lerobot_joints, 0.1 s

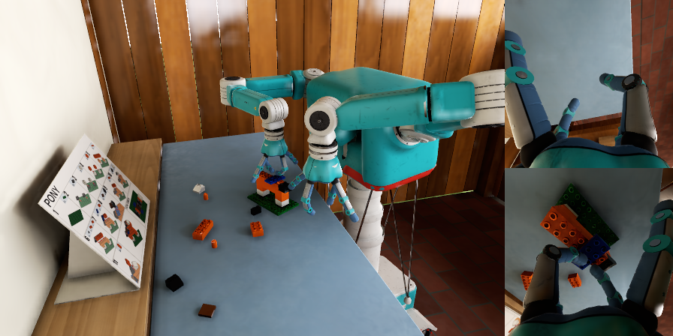R joints 94 30 -73 113 91 -89 -6, 348 -23 113, 1 0 -100, -29 96 0, 10, tips 0 -12 111, 95 0 109, 0 12 110, -92 0 112. L joints 123 88 -109 119 -68 79 -116, 399 338 202, 1 0 -100, -96 -29 -1, 46, tips 0 29 123, 96 0 108, 0 -30 123, -92 0 112. Torso joints 306. Base. Camera 796 959 651, -32 -84 -43, -92 38 -5
{"right_j1.pos": 93.8, "right_j2.pos": 30.4, "right_j3.pos": -73.2, "right_j4.pos": 112.7, "right_j5.pos": 91.4, "right_j6.pos": -89.2, "right_j7.pos": -5.8, "right_grip.pos": 8, "right_thumb_x.pos": 0.0, "right_thumb_y.pos": -12.2, "right_thumb_z.pos": 110.9, "right_index_x.pos": 94.9, "right_index_y.pos": 0.0, "right_index_z.pos": 109.3, "right_middle_x.pos": 0.0, "right_middle_y.pos": 11.6, "right_middle_z.pos": 110.4, "right_ring_x.pos": -92.0, "right_ring_y.pos": 0.0, "right_ring_z.pos": 112.3, "left_j1.pos": 122.6, "left_j2.pos": 88.3, "left_j3.pos": -109.3, "left_j4.pos": 119.3, "left_j5.pos": -68.1, "left_j6.pos": 78.7, "left_j7.pos": -115.7, "left_grip.pos": 36, "left_thumb_x.pos": 0.0, "left_thumb_y.pos": 29.4, "left_thumb_z.pos": 122.5, "left_index_x.pos": 96.2, "left_index_y.pos": 0.0, "left_index_z.pos": 108.2, "left_middle_x.pos": 0.0, "left_middle_y.pos": -29.8, "left_middle_z.pos": 122.8, "left_ring_x.pos": -92.4, "left_ring_y.pos": 0.0, "left_ring_z.pos": 111.9, "t1.pos": 305.9, "forward.pos": 0.0, "left.pos": 0.0, "turn_left.pos": 0.0}

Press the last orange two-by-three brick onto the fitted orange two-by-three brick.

{"right_j1.pos": 93.7, "right_j2.pos": 30.6, "right_j3.pos": -73.1, "right_j4.pos": 112.7, "right_j5.pos": 91.6, "right_j6.pos": -89.3, "right_j7.pos": -5.9, "right_grip.pos": 9, "right_thumb_x.pos": 0.0, "right_thumb_y.pos": -12.5, "right_thumb_z.pos": 111.1, "right_index_x.pos": 96.3, "right_index_y.pos": 0.0, "right_index_z.pos": 108.2, "right_middle_x.pos": 0.0, "right_middle_y.pos": 12.5, "right_middle_z.pos": 110.9, "right_ring_x.pos": -95.2, "right_ring_y.pos": 0.0, "right_ring_z.pos": 109.1, "left_j1.pos": 122.5, "left_j2.pos": 88.0, "left_j3.pos": -109.2, "left_j4.pos": 119.2, "left_j5.pos": -68.1, "left_j6.pos": 78.6, "left_j7.pos": -115.6, "left_grip.pos": 41, "left_thumb_x.pos": 0.0, "left_thumb_y.pos": 34.4, "left_thumb_z.pos": 122.6, "left_index_x.pos": 96.3, "left_index_y.pos": 0.0, "left_index_z.pos": 108.1, "left_middle_x.pos": 0.0, "left_middle_y.pos": -33.8, "left_middle_z.pos": 122.8, "left_ring_x.pos": -95.9, "left_ring_y.pos": 0.0, "left_ring_z.pos": 108.5, "t1.pos": 305.9, "forward.pos": 0.0, "left.pos": 0.0, "turn_left.pos": 0.0}
